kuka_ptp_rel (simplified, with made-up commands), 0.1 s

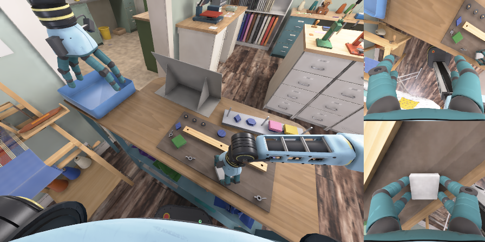R joints 86 52 -113 134 -111 73 68, 309 -149 25, 0 0 -100, -95 -30 0, 54, tips 18 -35 131, 19 36 131, -19 35 131, -19 -35 131. L joints 151 57 -126 103 123 -101 129, 414 284 362, 0 0 -100, 0 -100 0, 112, tips 19 66 131, 19 -66 131, -19 -66 131, -19 66 131. Torso joints 700. Base. Camera 128 9 574, 62 7 -78, 11 -99 0

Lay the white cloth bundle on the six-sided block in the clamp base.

R: GRIP(35.0)
